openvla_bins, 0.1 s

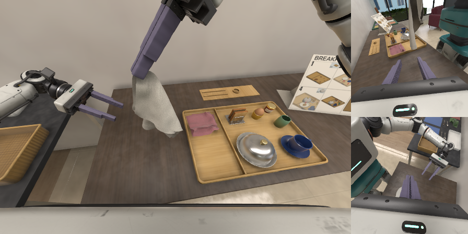R -70 -93 230, -60 66 45, -37 -73 57, 2. L -232 -22 459, 89 37 25, -16 78 -61, 56. Base. Head 0 52. Camera 1361, 0 -62 -78

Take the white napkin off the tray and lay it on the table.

128 128 128 128 128 128 0 136 133 124 128 127 124 112 128 128 128 128 128
